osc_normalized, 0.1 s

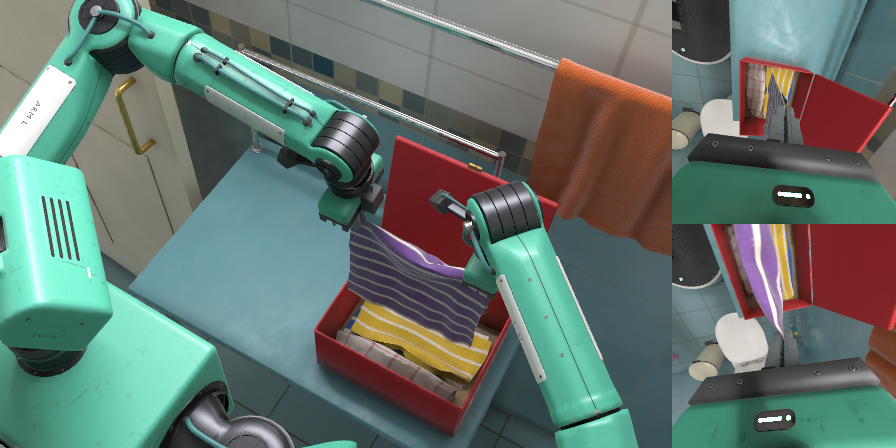R 499 -361 382, 17 0 -98, 98 3 17, 3. L 492 -138 381, 17 1 -99, 99 3 17, 3. Base. Camera -87 -480 1328, 48 31 -82, 53 -85 -1

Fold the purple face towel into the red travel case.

[0.000, -0.002, -0.101, 0.000, 0.000, 0.000, 0.91, 0.000, -0.003, -0.098, 0.000, 0.000, 0.000, 1.00, 0.000, 0.000, 0.000]
